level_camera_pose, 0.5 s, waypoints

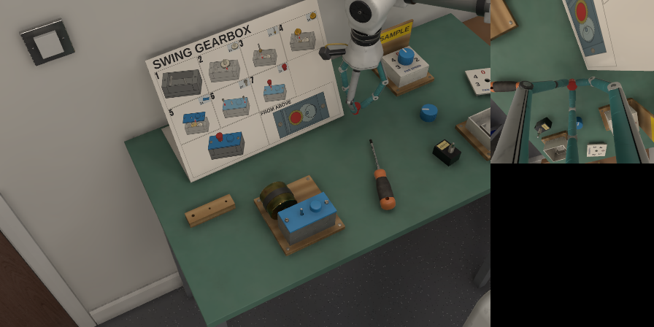R 191 968 904, 0 100 1, 45 -1 89, 15, tips 0 -14 198, 12 7 198, -11 7 198. Base. Camera 1055, -6 79 61, 100 7 0
R548742476500600501545499589015t500500500i500500500m500500500 B500500500

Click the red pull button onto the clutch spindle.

R529735439500600500545500589000t500516494i478486490m522487490
